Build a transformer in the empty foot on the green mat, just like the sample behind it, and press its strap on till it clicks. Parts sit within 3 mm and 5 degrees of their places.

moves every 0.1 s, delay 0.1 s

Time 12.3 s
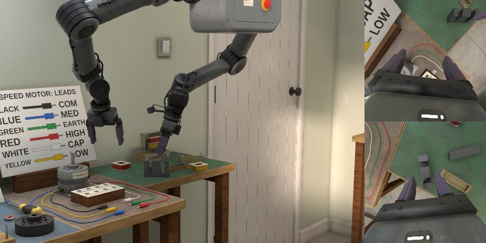C508 R480608746468595502508500600050e554522803 L435592713509594534597500476094e430488625

hold
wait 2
R496509500
R493519500
R492521500
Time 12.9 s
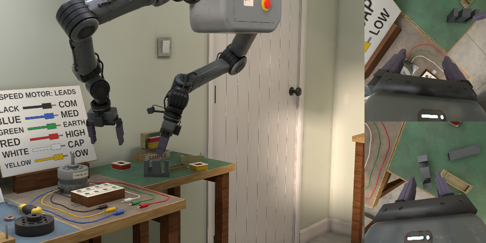C508 R480609747468595502508500600050e553522803 L436592713509594534597500476094e430488625

R492519500500500501466
R494516501
R496511501
R498506500
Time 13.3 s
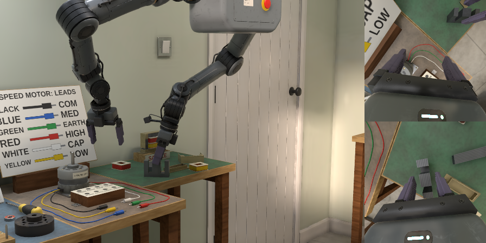C508 R476618747467594503508500600050e549523799 L435592713509594534597500476094e430488625

hold
hold
R500500500500500500490
R500500500500500500490
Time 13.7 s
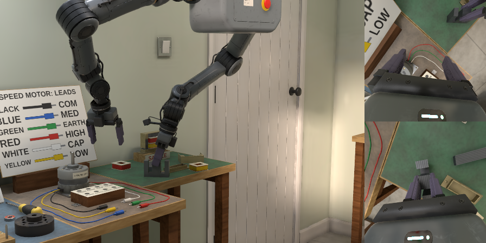C508 R476620747467594503508500600026e549523799 L435592713509594534597500476094e430488625

R500500500500500500490
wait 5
R502487502500498500500
R504476505500495500500
R505476511500490501500
R509482516500484500500
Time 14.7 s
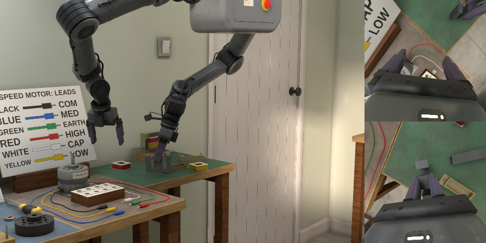C508 R478614748467595501502500600026e550522802 L436592713509594534597500476094e430488625

R512488518500482500500
R511491518500482501500
R511493518500482501500
R512493518500482500500
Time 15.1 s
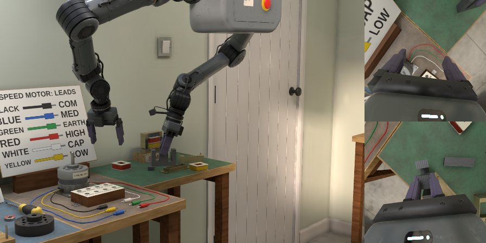C508 R483610756468594492475500597026e553515812 L436592713509594534597500476094e430488625

R513493518500482500500
R513493518500482500500
R512493519500482500500
R512494519501483500500
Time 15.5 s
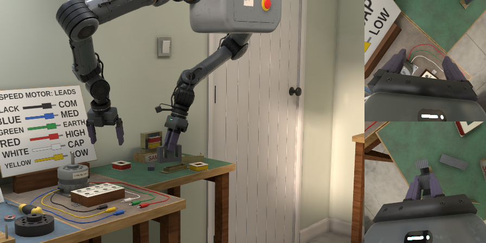C508 R488608764472595483450500586026e557507820 L436592713509594534597500476094e430488625

R512495518501483501500
R512498516500484500500
R508506512500489500500
R503513506500495500500
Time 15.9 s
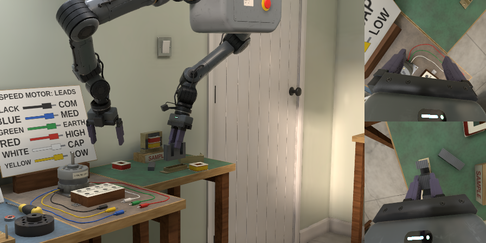C508 R493608771477595478430500571026e559501826 L436592713509594534597500476094e430488625

R501509501500498500500
R500501501
hold
hold
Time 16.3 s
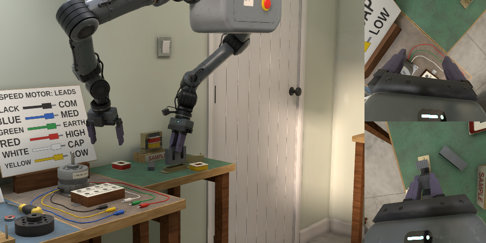C508 R494612772477595477428499569026e559502825 L436592713509594534597500476094e430488625

hold
R500502500
R500507501
R500508501
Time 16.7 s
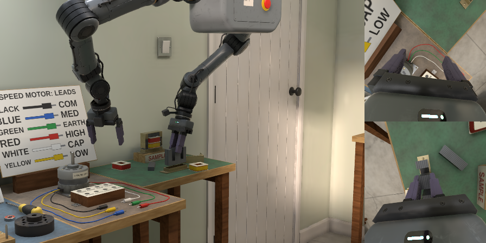C508 R494613772477595477428499569026e559502825 L435592713509594534597500476094e430488625

R500506501
R500504501
R500504501
R500504502
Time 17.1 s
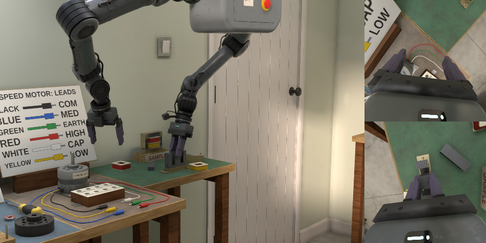C508 R494617772477595477428500569026e558504823 L435592713509594534597500476094e430488625

R500503502
R500501501
hold
hold
R500501501500500500516
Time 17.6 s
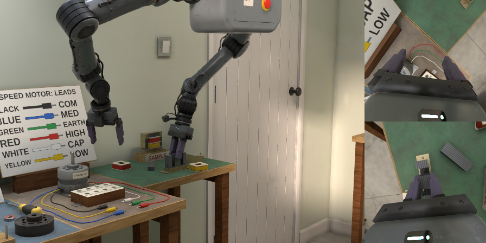C508 R494619772477594476428500569026e558505822 L436592713509594534597500476094e430488625

hold
hold
hold
hold
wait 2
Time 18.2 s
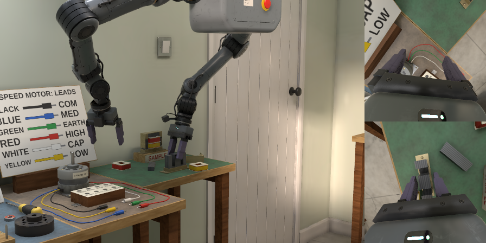C508 R494619772477594477428500569042e558505822 L435592713509594534597500476094e430488625

hold
hold
R505485504
R512471508500501500539
R528477510501505500500
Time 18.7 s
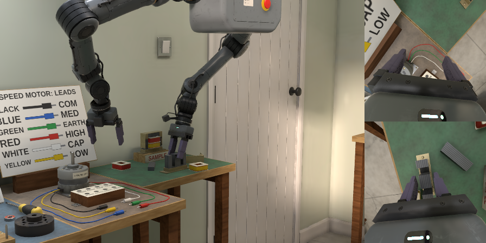C508 R494616772477594476428500569042e559504824 L435592713509594533597500476094e430488625

R543491508501508499500
R553502505501510498500 L501500499499500500500
R551508505501510498500
R534516501501507498500
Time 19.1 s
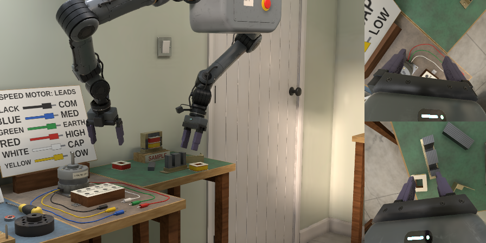C508 R511611776476595480435499576060e575499830 L436592713509594533597500476094e430488625

R515521498501504499500
R502515497
hold
hold
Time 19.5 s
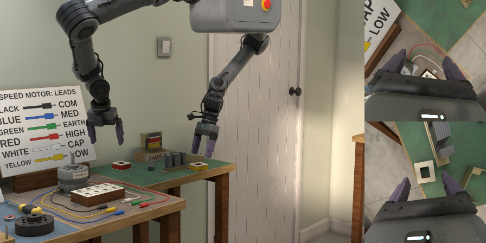C508 R520618776476596483441500581081e581502828 L435592713508594533597500476094e429488625

hold
hold
R497509499
R495518497
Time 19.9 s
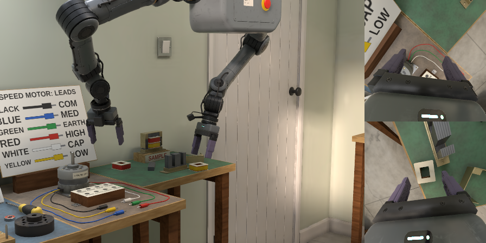C508 R520618776476596483441499581081e581502828 L435592713509594533597500476094e429488625

R494521495499500500500 L500500499
R495520496499500500466
R496516498
R498512498
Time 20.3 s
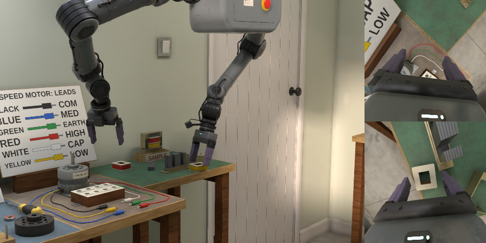C508 R518626775476596483441500581081e577507824 L436592713509594533597500476094e430488625

R499506499
hold
hold
R500500501500500500490
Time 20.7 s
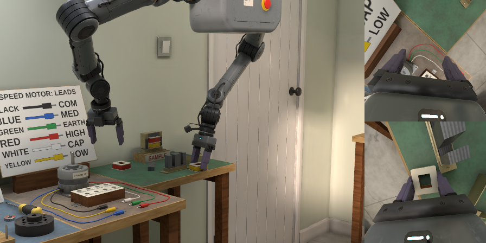C508 R517629774476596482441500581055e575509823 L436592713509594533597500476094e430488625

R500500501501500500490
R500500500501500500490
R500500500500500500500
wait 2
R500486500
R499471500
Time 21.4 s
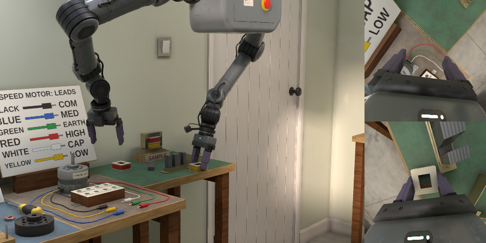C508 R517629774476596483441500581055e575509823 L436592713509594533597500476094e430488625

R496459501
R492454500500498500500
R482457499500496500500
R470464498499494500500
